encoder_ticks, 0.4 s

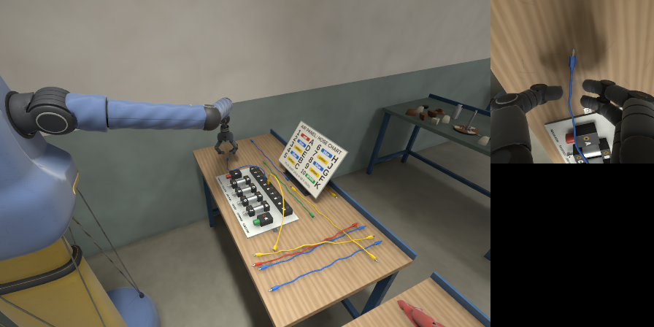R joints 15 76 -23 65 -78 -10 174, 527 -939 930, -1 0 -100, -26 -97 1, 29, tips 0 -26 159, 15 25 160, -15 25 161. Torso joints 924. Base. Camera -902 -632 1847, 79 -24 -57, -31 -95 -2
2221,2910,1785,2790,1164,1933,4028,29,0,-26,159,15,25,160,-15,25,161,924,0,0,2048

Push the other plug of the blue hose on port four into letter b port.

2302,2842,1753,2683,1165,1882,3973,29,0,-26,158,15,26,160,-15,26,161,924,0,0,2048
